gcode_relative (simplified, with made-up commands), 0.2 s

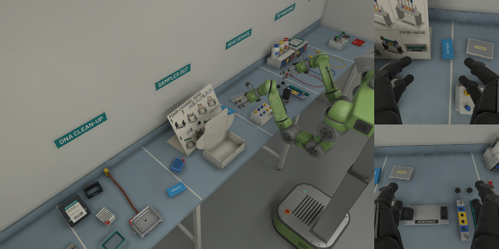R 590 -262 266, 74 1 -67, 1 -100 0, 126, tips 18 -74 147, 18 74 147, -18 74 147, -18 -74 147. L 649 166 221, 64 5 -76, 7 -100 0, 89, tips 18 55 147, 18 -51 147, -18 -51 147, -18 51 147. Base. Camera -163 1351 1429, 54 -46 -71, -68 -73 -5

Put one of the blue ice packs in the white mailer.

T1 G91 G1 X-0.1 Y0.6 Z0.2
T2 G91 G1 X25.3 Y-13.0 Z-26.3 A0.1 B0.7 C0.7 S78.9
T2 M100 (thumb) 0.0 -6.2 0.0
T2 M100 (index) 0.0 5.1 0.0
T2 M100 (middle) 0.0 5.1 0.0
T2 M100 (ring) 0.0 -5.1 0.0
